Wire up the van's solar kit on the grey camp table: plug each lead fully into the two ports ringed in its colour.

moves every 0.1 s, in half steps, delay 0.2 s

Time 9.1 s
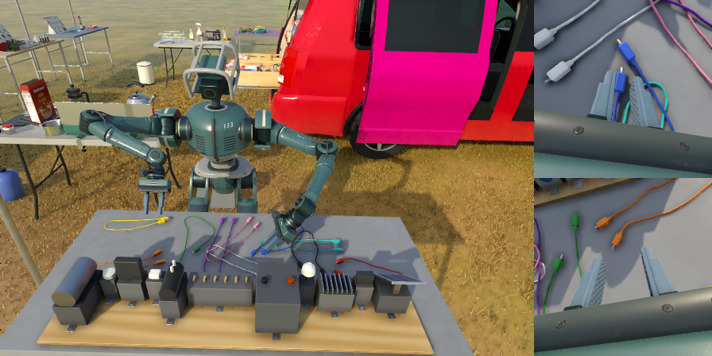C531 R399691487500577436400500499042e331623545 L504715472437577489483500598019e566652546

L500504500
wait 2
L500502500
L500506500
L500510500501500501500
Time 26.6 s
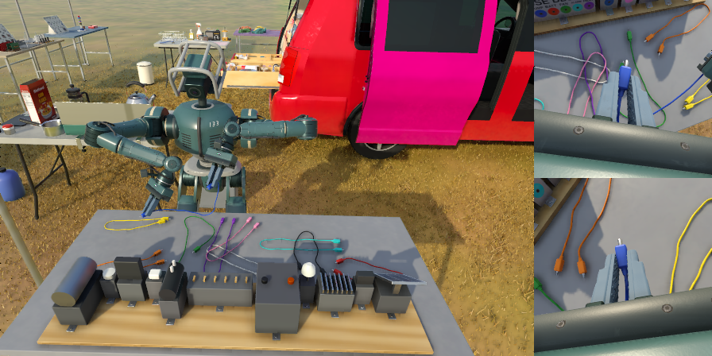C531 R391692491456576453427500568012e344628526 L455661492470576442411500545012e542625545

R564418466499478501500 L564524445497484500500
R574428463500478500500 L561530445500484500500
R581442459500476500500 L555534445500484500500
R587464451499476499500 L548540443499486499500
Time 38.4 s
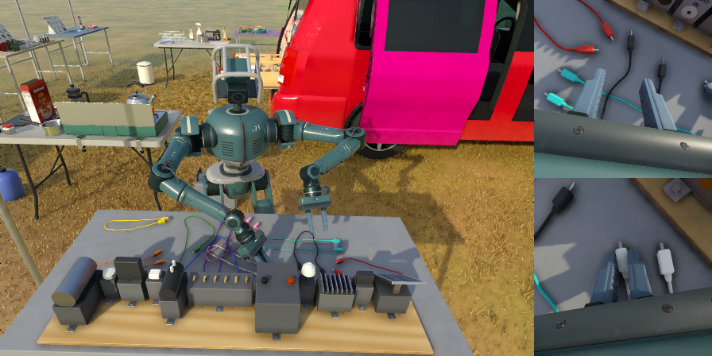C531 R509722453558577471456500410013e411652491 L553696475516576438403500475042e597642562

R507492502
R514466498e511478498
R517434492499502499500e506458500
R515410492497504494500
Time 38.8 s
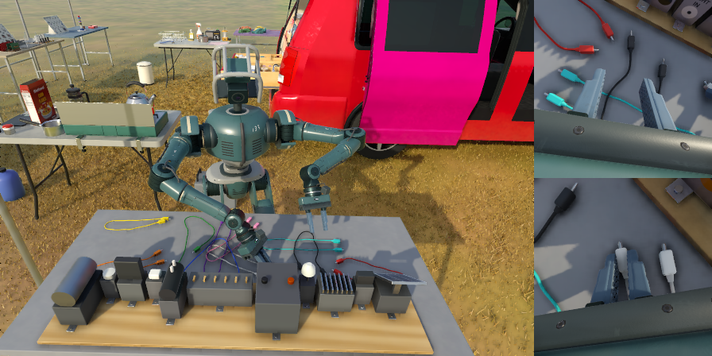C531 R510721453557577472456500410012e411652491 L553696475516576438403500475042e597642562

R509398495496504493500
R499396499495506491500
R492394500493508490500
R486394502493508490500e465450512
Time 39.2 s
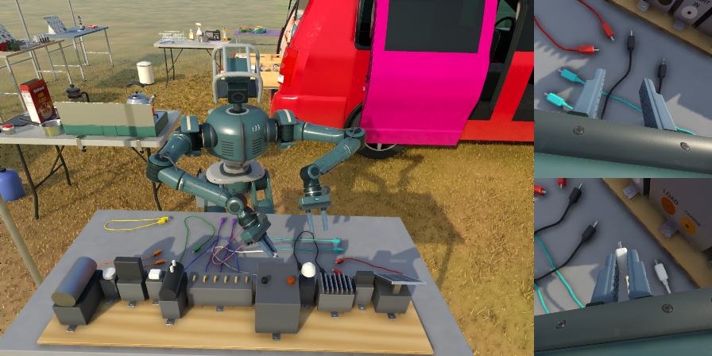C531 R513701452560574468453500412012e410642491 L553696475516576438403500475042e597642562

R481394503493506490500e462450515
R479394503493506490500e461458516
R476396506495506488500e462462518
R474398507493506490500e465460521
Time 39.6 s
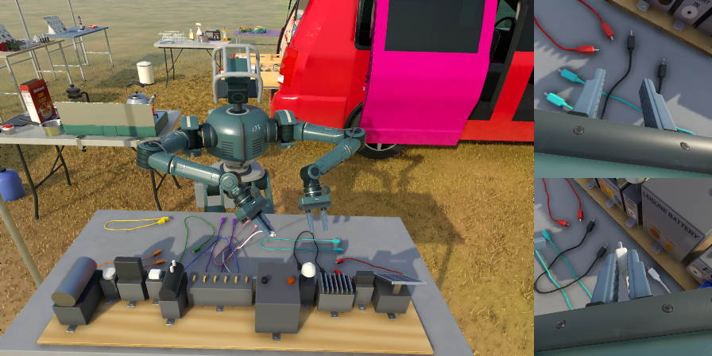C531 R509677453563567461448499414012e403632493 L553696475516576438403500475042e597642562

R474398507493508490500
R474396507495508491500
R473398506495508491500
R473398506492506491500
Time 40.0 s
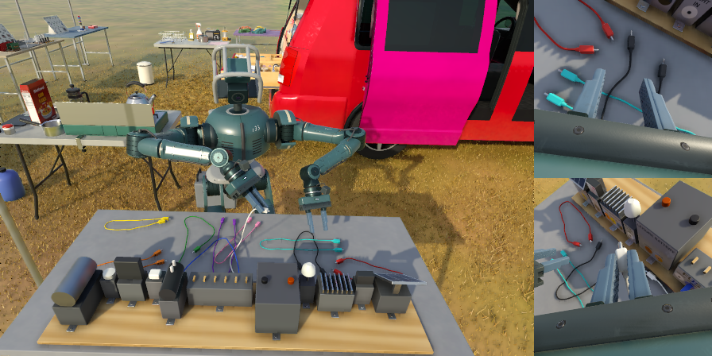C531 R503655454566560455444500417012e394623498 L553696475516576438403500475042e597642562

R473398506492506491500e476466524
R474396507492508491500e480464526
R476396506493508490500e485468525 L499500501500496500500
R476396506493506490500 L497498500500492500500
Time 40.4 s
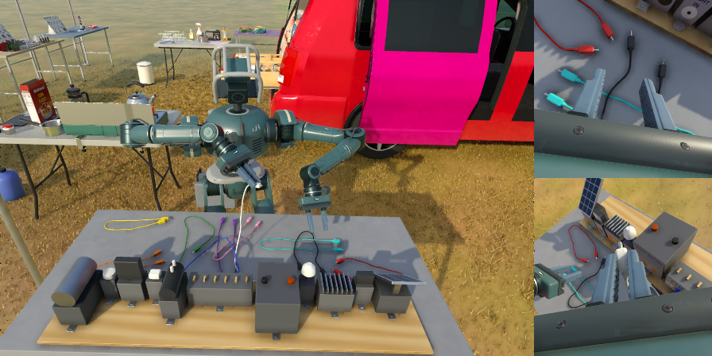C531 R497632455567553448439500421012e388616503 L553696475516576438403500475042e597642562

R477394505492506491500 L496494501500488500500
R480396505492508491500 L496494501500486500500
R483396505492508491500 L496496501500486500500
R484394503492508491500e509466519 L496496501500486500500
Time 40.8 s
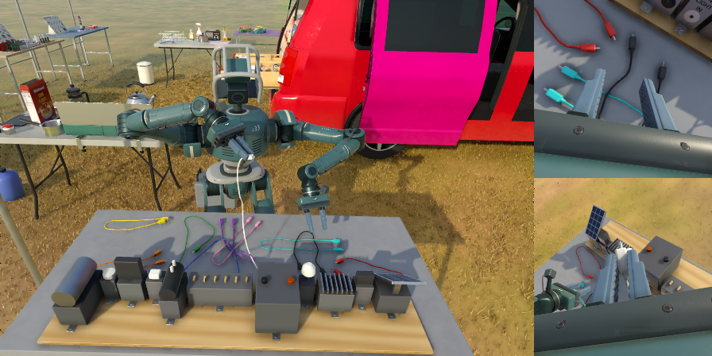C531 R492608456568545442435500424012e386610508 L553695475520576439405500469042e596642560

R489400502492506491500e515464519 L496496501500486500500
R493410504493506493500 L496496501500486500500
R496422501495506494500 L496498501500486500500
R497432500493504495500 L496498501500486500500
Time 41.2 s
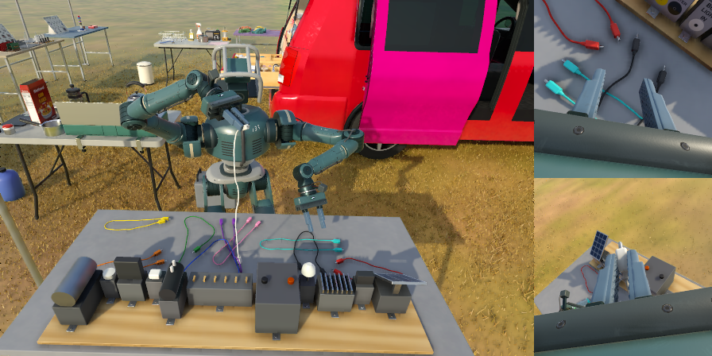C531 R489586457567537436431500428012e388603512 L552694475527576441409500459042e594642556

R500454500494502497500 L496498501500490500500
R500480500
hold
hold
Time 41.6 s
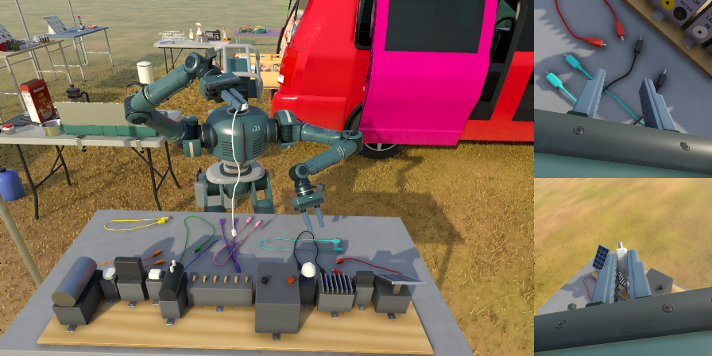C531 R488573457567532433429499430012e392598514 L551694475532576444413500451042e592641553

hold
hold
hold
hold
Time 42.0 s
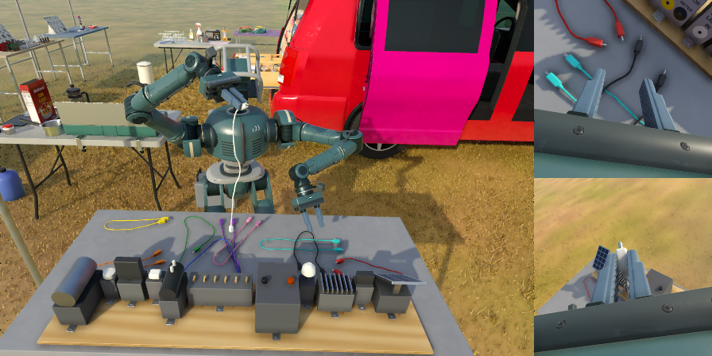C531 R488573457567532433429499430012e392598514 L551694475532576444413500451042e592641553

hold
hold
hold
hold
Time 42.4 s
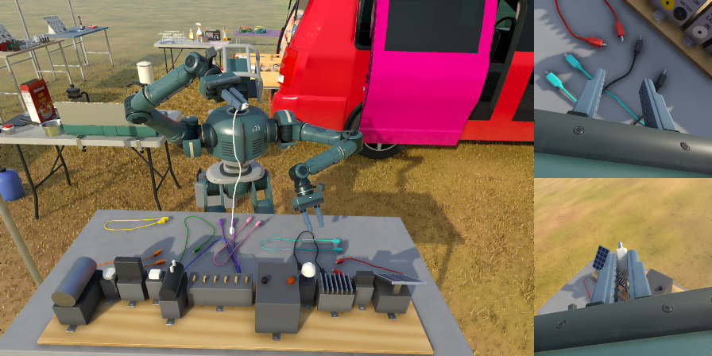C531 R488573457567532433429499430012e392598514 L551694475532576444413500451042e592641553

hold
hold
hold
hold
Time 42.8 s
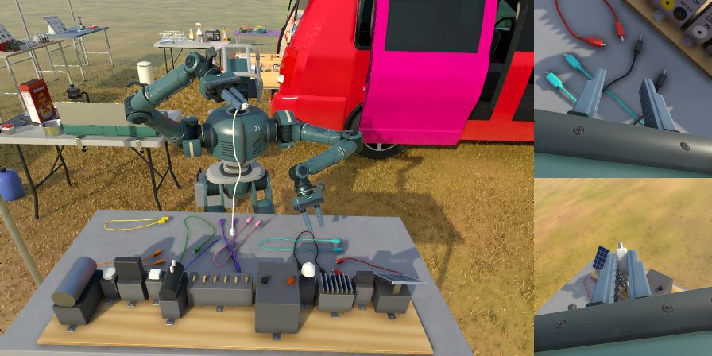C531 R488573457567532433429499430012e392598514 L551694475532576444413500451042e592641553

hold
hold
R504500499
R524498494500502500500
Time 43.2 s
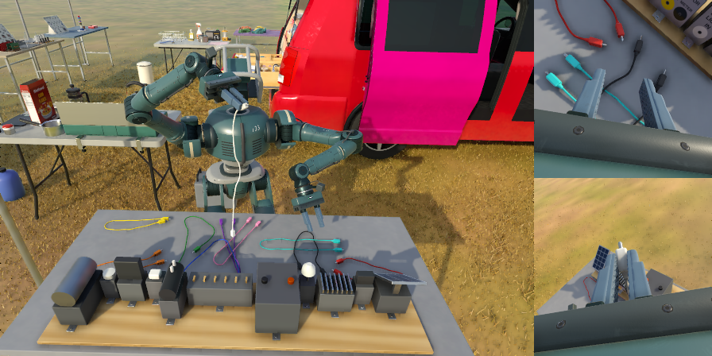C531 R488573457567532433429499430012e392598514 L551694475532576444413500451042e592641553

R546500488500504500500
R566500484500504500500
R577500481500504500500
R585498480499506499500
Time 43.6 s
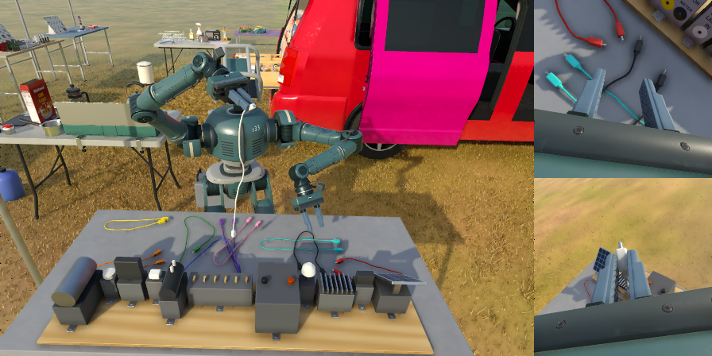C531 R495573456565533432428499431012e397596513 L551694475532576444413500451042e592641553

R590498480499506499500
R587498480500504500500
R583500482500504500500
R576500483499504499500
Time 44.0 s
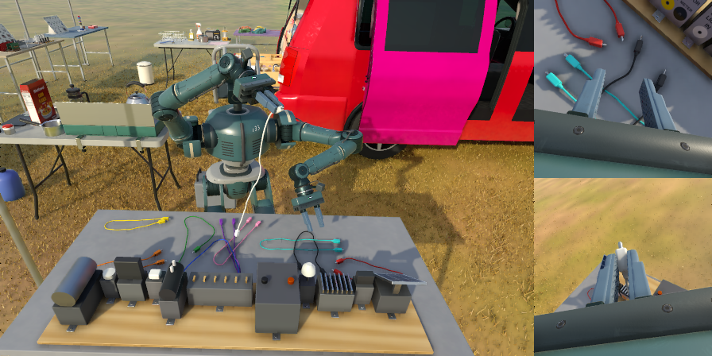C531 R515573451563532429425500433012e416593512 L551693475532576444413500451042e592641553

R567500485499504499500
R557498486500504500500
R547498490
R527500494
